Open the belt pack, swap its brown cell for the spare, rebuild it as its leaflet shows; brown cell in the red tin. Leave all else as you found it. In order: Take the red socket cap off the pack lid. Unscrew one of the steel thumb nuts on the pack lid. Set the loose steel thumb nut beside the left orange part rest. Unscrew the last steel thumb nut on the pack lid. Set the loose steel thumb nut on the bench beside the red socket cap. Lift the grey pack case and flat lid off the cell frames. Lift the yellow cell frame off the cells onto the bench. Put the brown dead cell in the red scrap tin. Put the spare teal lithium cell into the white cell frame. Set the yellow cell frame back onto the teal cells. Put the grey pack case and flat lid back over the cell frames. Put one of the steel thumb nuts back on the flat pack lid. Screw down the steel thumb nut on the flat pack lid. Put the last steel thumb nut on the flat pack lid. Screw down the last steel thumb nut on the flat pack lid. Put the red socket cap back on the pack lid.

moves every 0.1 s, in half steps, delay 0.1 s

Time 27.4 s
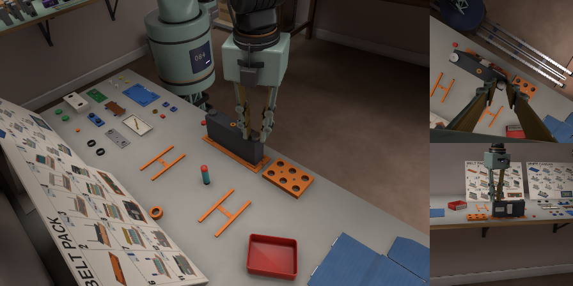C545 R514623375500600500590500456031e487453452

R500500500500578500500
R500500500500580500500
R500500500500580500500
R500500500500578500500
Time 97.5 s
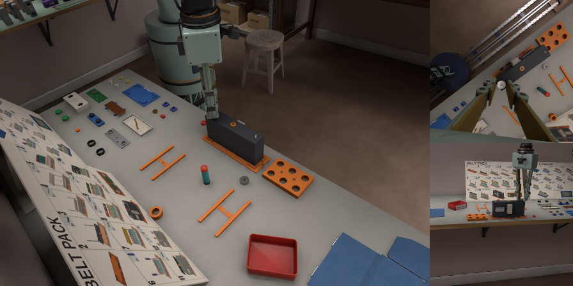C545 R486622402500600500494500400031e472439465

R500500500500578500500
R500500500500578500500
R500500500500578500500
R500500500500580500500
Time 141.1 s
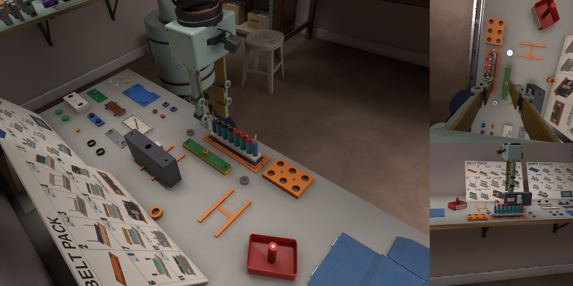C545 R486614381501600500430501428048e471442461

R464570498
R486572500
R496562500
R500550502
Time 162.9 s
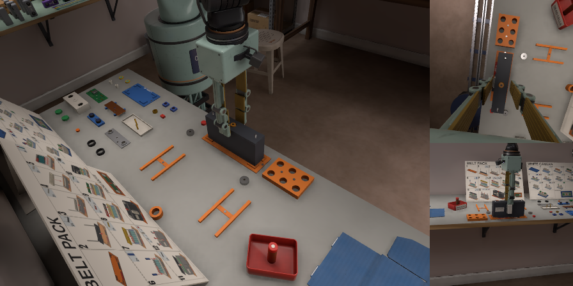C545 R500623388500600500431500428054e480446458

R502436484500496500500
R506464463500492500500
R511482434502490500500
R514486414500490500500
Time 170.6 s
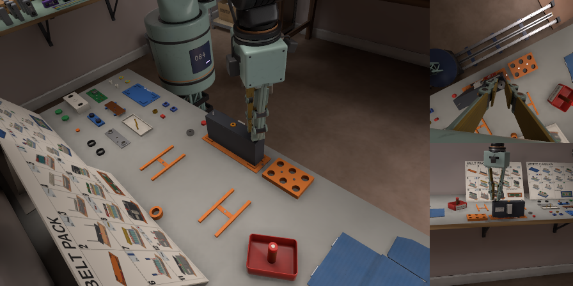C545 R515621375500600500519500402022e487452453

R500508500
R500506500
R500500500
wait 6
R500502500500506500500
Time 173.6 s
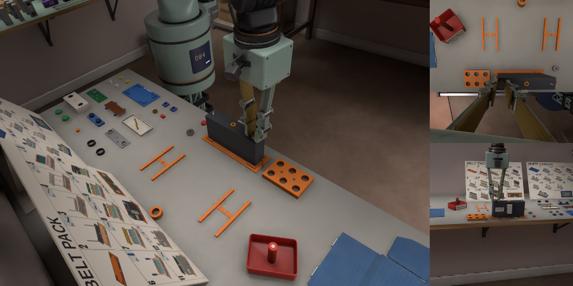C545 R514622375500600500451500587022e488453452

R502500500500578500500
R502500500500578500500
R500500500500578500500
R500500500500578500500
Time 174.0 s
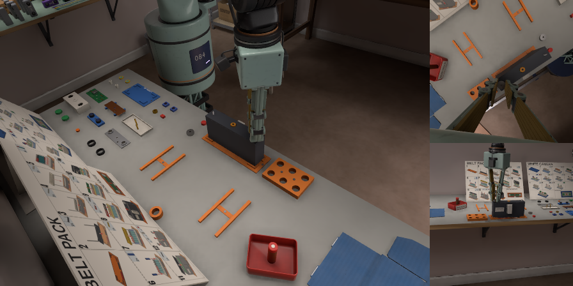C545 R514622375500600500510500599022e488453452

R502500500500578500500
R502500500500578500500
R500500500500574500500
R500500500500554500500
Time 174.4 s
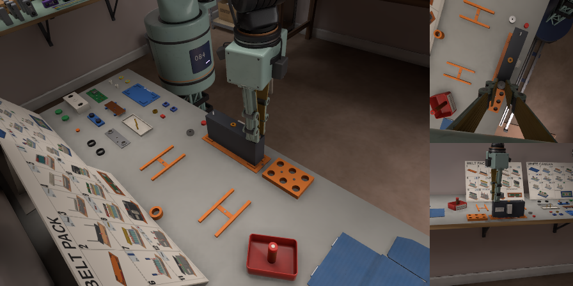C545 R514622375500600500559500581022e488453452

R500500500500534500510
R502500500500516500509
hold
R500500500500500500500
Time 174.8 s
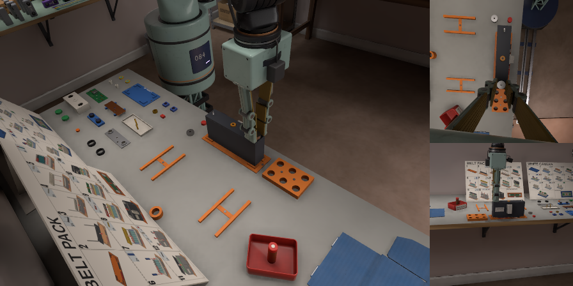C545 R515622375500600500575500566031e488453452

R498500500500494500500
R500500500500466500500
R500500500500436500500
R500500500500422500500
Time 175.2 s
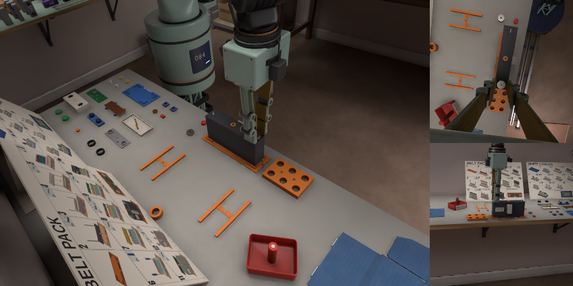C545 R515622375500600500556500583031e488453452

R500500500500420500500
R500500500500420500500
R500500500500420500500
R500500500500422500500
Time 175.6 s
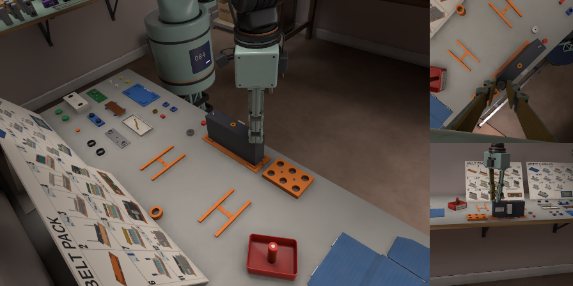C545 R515622375500600500505500600031e488453452

R500500500500422500500
R500500500500420500500
R500500500500420500500
R500500500500422500500
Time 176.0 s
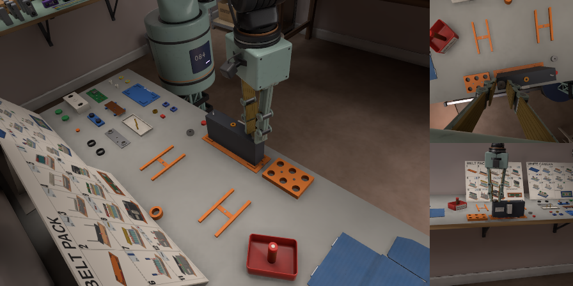C545 R515622375500600500440500580031e488453452

R500500500500422500500
R500500500500422500500
R500500500500420500500
R500500500500420500500
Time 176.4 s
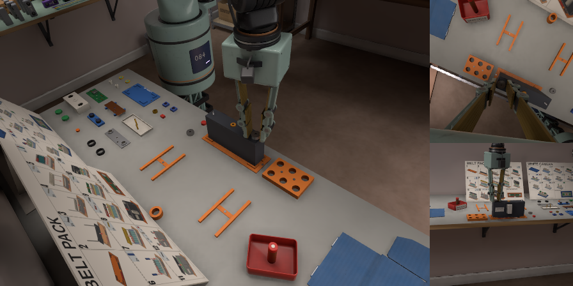C545 R515622375500600500408500539031e488453452

R500500500500422500500
R500500500500422500500
R500500500500422500500
R500500500500420500500
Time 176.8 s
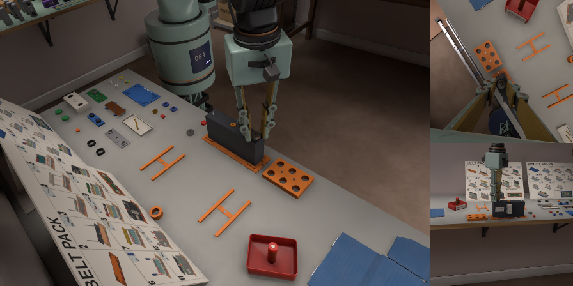C545 R515622375500600500404500471031e488453452

R500500500500420500500
R500500500500422500500
R500500500500422500500
R500500500500420500500
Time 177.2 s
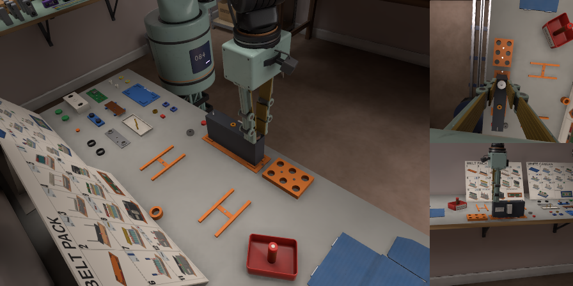C545 R515622375500600500438500421031e488453452

R500500500500420500500
R500500500500422500500
R500500500500422500500
R500500500500420500500
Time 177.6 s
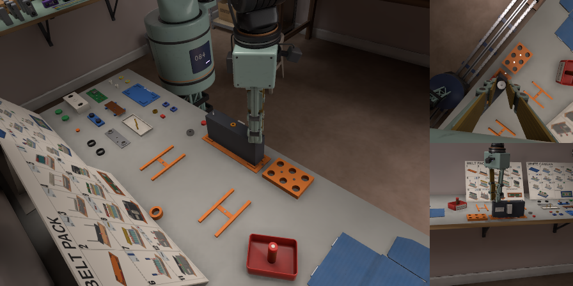C545 R515622375500600500487500401031e488453452

R500500500500420500500
R500502500500422500500
R500502500500422500500
R500500500500422500500
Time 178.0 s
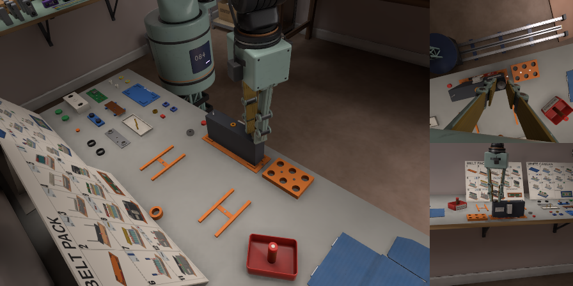C545 R515622375500600500554500416031e488453452

R500498500500422500500
R500500500500420500500
R500500500500420500500
R500500500500424498500
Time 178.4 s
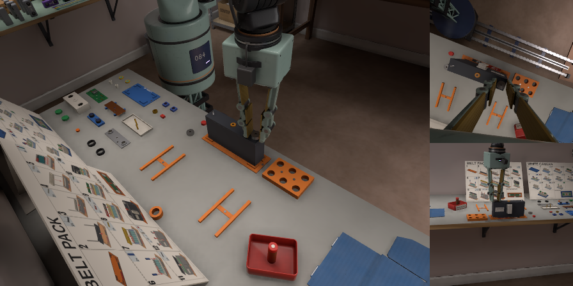C545 R515622375500600500589500455031e488453452

R500500500500442498500
R498500500500464500500
R500500500500482500500
hold
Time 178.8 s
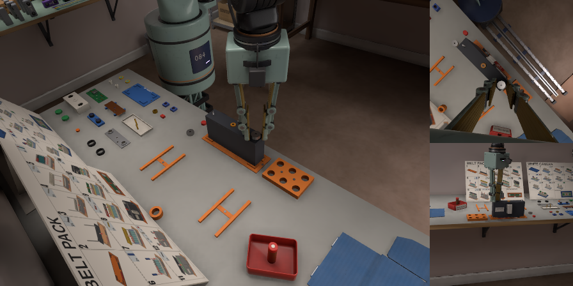C545 R515622375500600500600500493031e488453452

hold
R500500500500502500486
hold
hold
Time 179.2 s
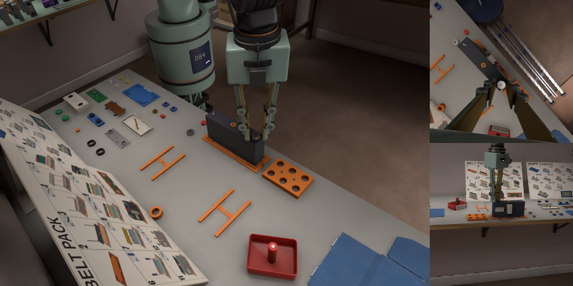C545 R515622375500600500600500493028e488453452

hold
hold
hold
R500500500500500500493
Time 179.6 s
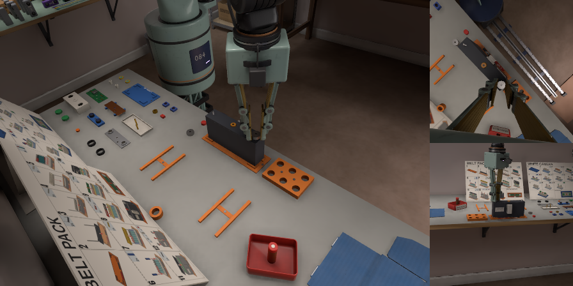C545 R515622375500600500600500493022e487453452

R500500500500500500504
hold
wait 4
R500500500500534500500
R500500500500568500500
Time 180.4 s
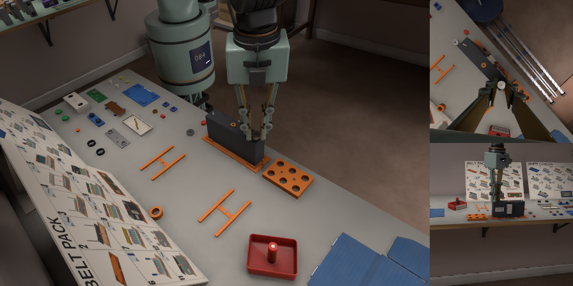C545 R515622375500600500599500489022e487453452

R500500500500578502500
R500500500500578502500
R500500500500580500500
R500500500500580500500
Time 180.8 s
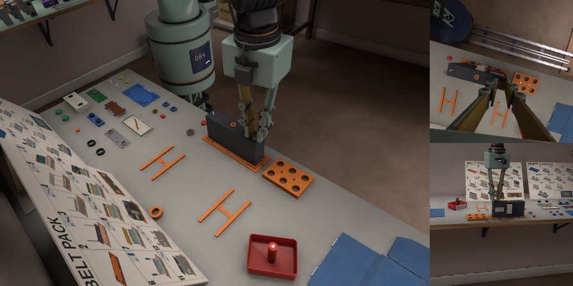C545 R515622375500600500570500429022e487453452

R500500500500578500500
R500500500500578500500
R500500500500580500500
R500500500500580500500
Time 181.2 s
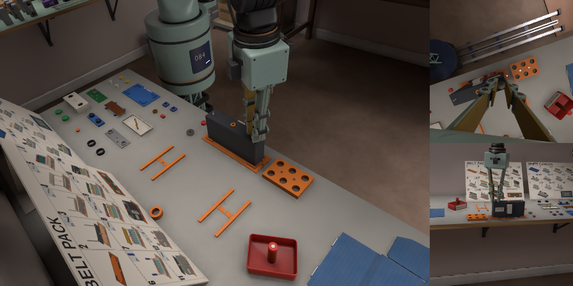C545 R515622375500600500517500401022e487453452

R500500500500578500500
R500500500500578500500
R500500500500580500500
R500500500500580500500
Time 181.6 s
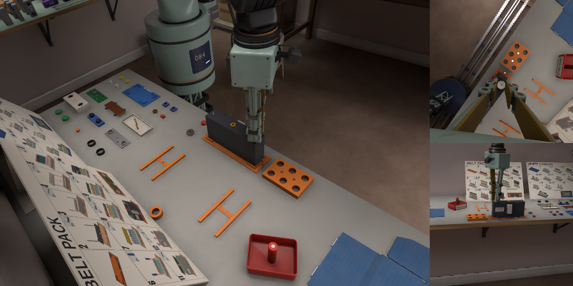C545 R515622375500600500457500410022e488453452

R500500500502578500500
R500500500500578500500
R500500502500580500500
R500500502500580500500
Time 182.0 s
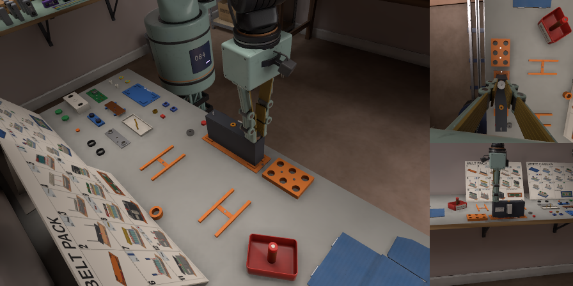C545 R515622375500600500417500444022e488453452

R500500500502580500500
R500500500502580500500
R500500500500578500500
R500500502500578500500
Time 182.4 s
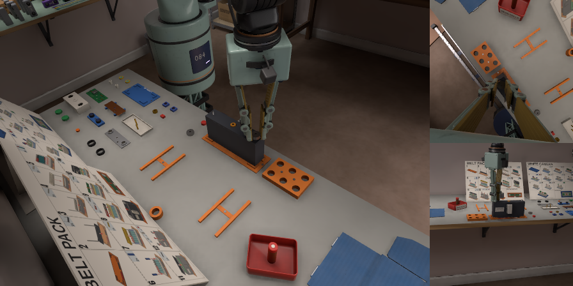C545 R514622375500600500401500510022e488453452

R500500500500580500500
R500500500500580500500
R500500500500578500500
R500500500500578500500
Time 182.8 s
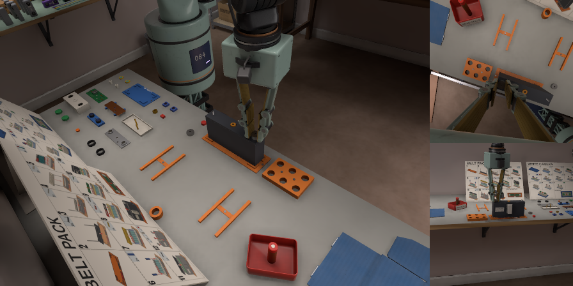C545 R514622375500600500420500560022e488453452

R500498500500580500500
R500498500500580500500
R502498500500578500500
R502498500500578500500
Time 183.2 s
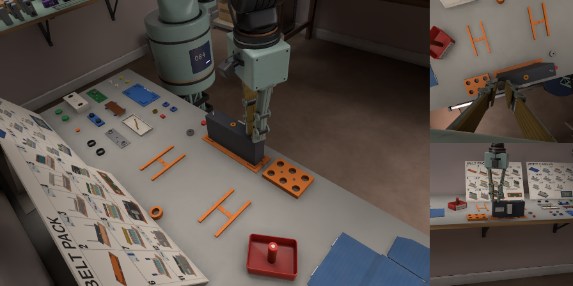C545 R514622375500600500476500597022e488453452

R500498500500580500500
R500498500500580500500
R500498500500580500500
R500498500500580500500
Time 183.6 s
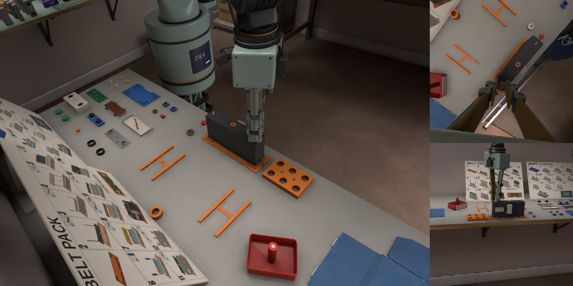C545 R515622375500600500530500595022e488453452

R500498500500576500500
R500498500500558500500
R500498500500536500510
R500498500500518500509
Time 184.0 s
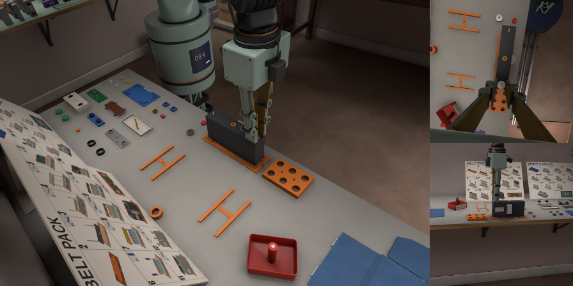C545 R515622375500600500572500569022e488453452

hold
hold
R500502500500496500500
R500500500500468500500
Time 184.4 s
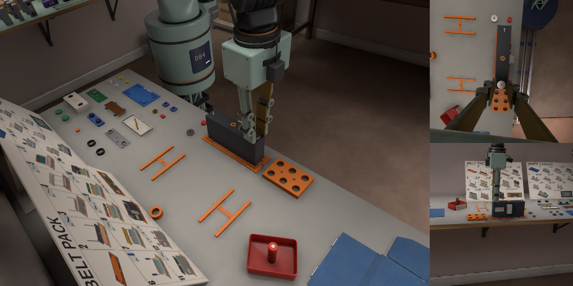C545 R515622375500600500575500566031e488453452

R500500500500438500500
R500500500500424500500
R500500500500420500500
R500500500500420500500
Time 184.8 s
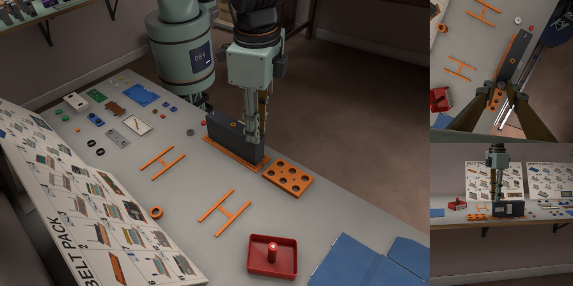C545 R515622375500600500530500595031e488453452

R500500500500420500500
R500500500500420500500
R500500500500422500500
R500500500500422500500
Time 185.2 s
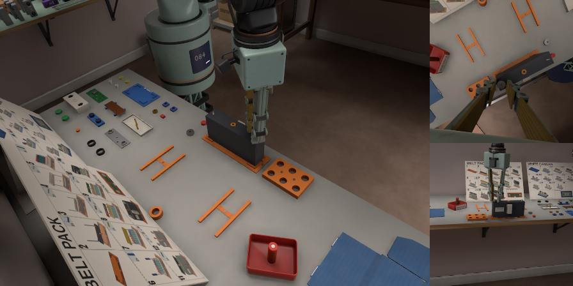C545 R515622375500600500469500595031e488453452

R500500500500420500500
R500500500500420500500
R500500500500422500500
R500500500500422500500
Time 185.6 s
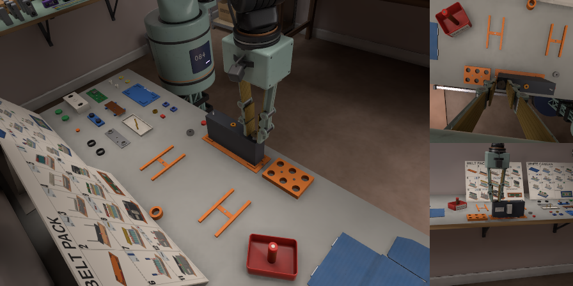C545 R515622375500600500425500566031e487453452

R500500500500420500500
R500500500500420500500
R500500500500422500500
R500500500500422500500
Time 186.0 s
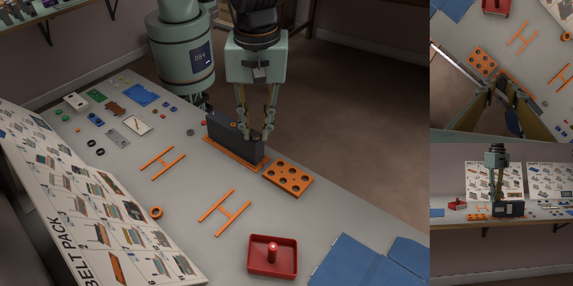C545 R515622375500600500400500503031e487453452

R500500500500422500500
R500500500500420500500
R500500500500420500500
R500500500500422500500
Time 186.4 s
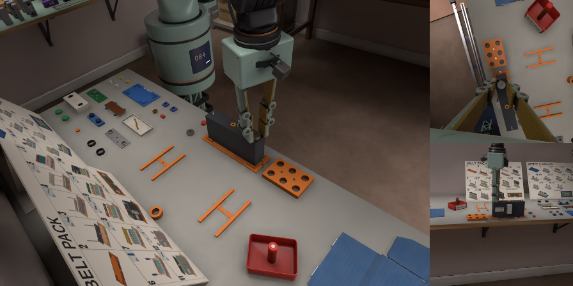C545 R515622375500600500417500445031e488453452

R500500502500422500500
R500500502500420500500
R500500500500420500500
R500500498500422500500
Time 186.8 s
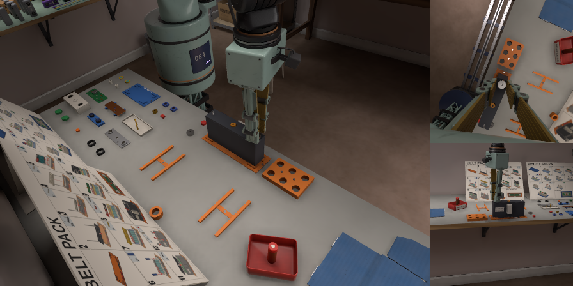C545 R515622375500600500464500407031e488453452

R500500500500422500500
R500500500500422500500
R500500500500420500500
R500500500500420500500
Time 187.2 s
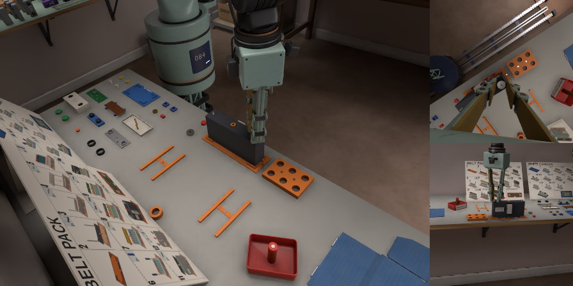C545 R515622375500600500524500403031e488453452

R500500500500422500500
R500500500500422500500
R500502500500422500500
R500500500500420498500
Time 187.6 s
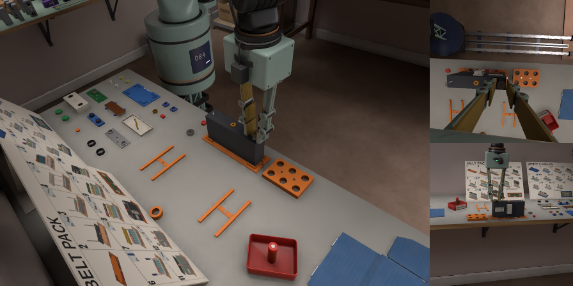C545 R515622375500600500576500434031e488453452

R500500500500420498500
R498500500500424500500
R500500500500440500500
R500500500500460500500
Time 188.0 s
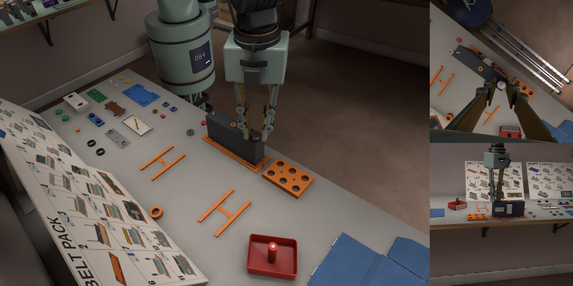C545 R515622375500600500598500480031e488453452

R500500500500480500500
hold
R500500500
R500500500500502500486
hold
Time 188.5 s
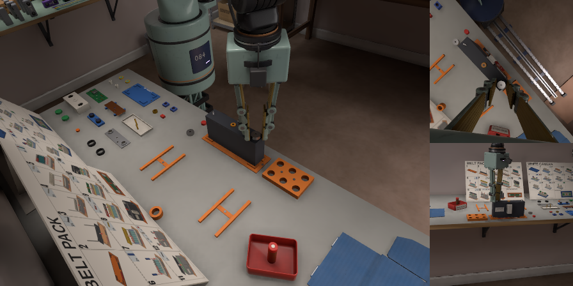C545 R515622375500600500600500494031e488453452

hold
hold
hold
hold
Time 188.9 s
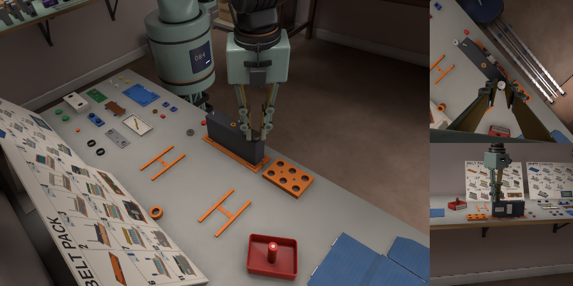C545 R515622375500600500600500493022e488453452

R500500500500500500493
R500500500500500500504
hold
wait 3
R500500500500534500500
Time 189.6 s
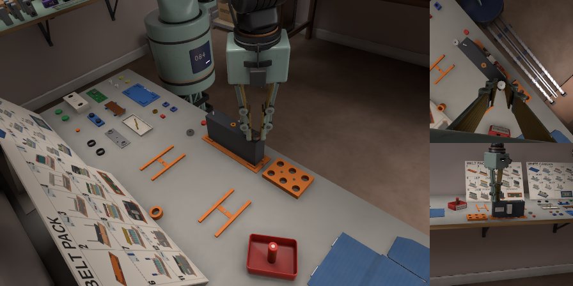C545 R515622375500600500600500493022e488453452

R500500500500568500500
R500500500500578500500
R500500500500578500500
R500500500500580500500
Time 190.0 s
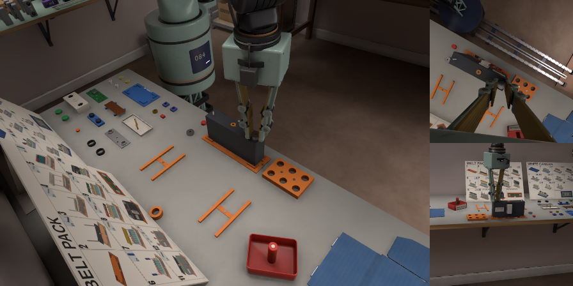C545 R515622375500600500585500447022e488453452

R500500500500580500500
R500500500500578500500
R500500500500578500500
R500500500500580500500
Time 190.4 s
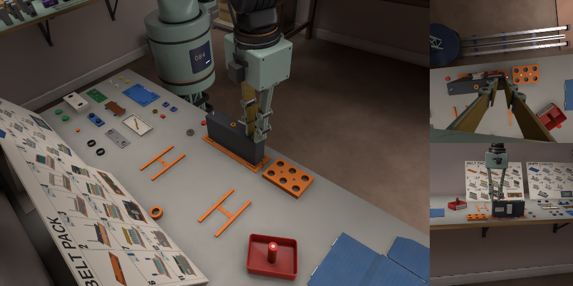C545 R515622375500600500546500411022e488453452

R500500500500580500500
R500500500500578500500
R500500502500578500500
R500500502500580500500
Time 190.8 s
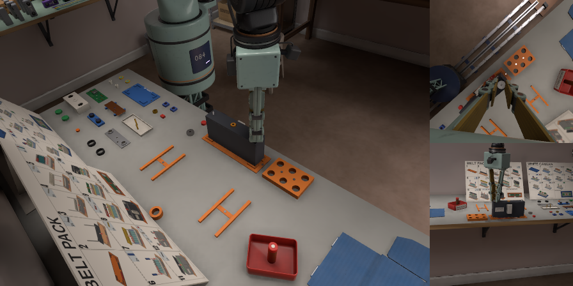C545 R515622375500600500486500401022e488453452

R500500500500580500500
R500500500502580500500
R500500500502578500500
R500500502500578500500
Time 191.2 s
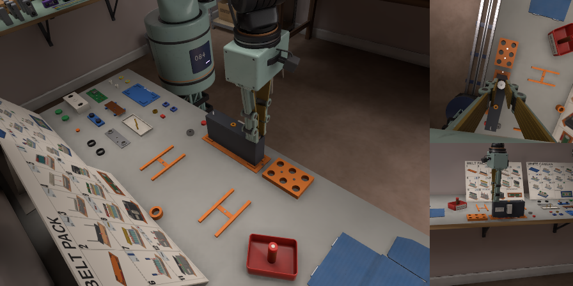C545 R515622375500600500426500433022e488453452

R500500502500580500500
R500500500500580500500
R500500500502578500500
R500500500502578500500
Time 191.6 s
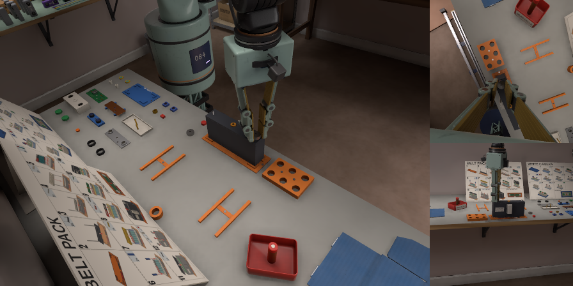C545 R515622375500600500401500487022e488453452

R500500500500580500500
R500500502500580500500
R500500502500578500500
R500500500500578500500
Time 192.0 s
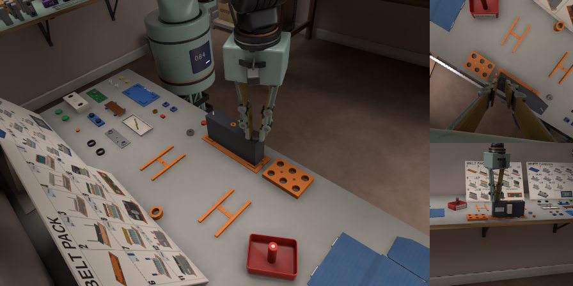C545 R515622375500600500412500547022e488453452

R500500500500580500500
R500500500500580500500
R500500500500580500500
R500500500500578500500
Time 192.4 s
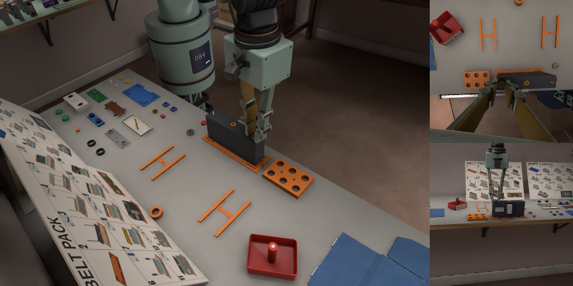C545 R515623375500600500455500589022e488453452

R500500500500578500500
R500500500500580500500
R500500500500580500500
R502500500500578500500
